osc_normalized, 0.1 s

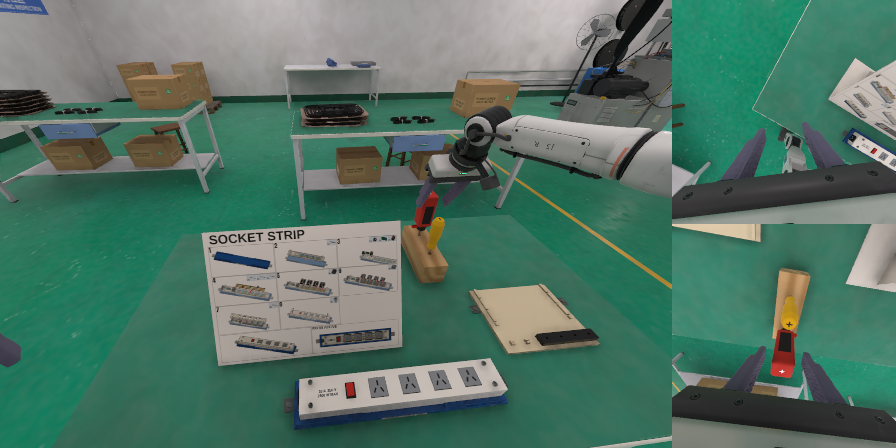R 658 -427 1018, 42 -6 -91, 14 99 0, 66. L 350 340 1108, 0 0 -100, 51 -86 0, 67. Base. Camera 154 -21 1391, 77 -19 -61, -24 -97 0

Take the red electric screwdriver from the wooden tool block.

[0.034, -0.007, -0.087, 0.001, -0.006, 0.006, -0.04, 0.000, 0.000, 0.000, 0.000, 0.000, 0.000, -0.05, 0.000, 0.000, 0.000]
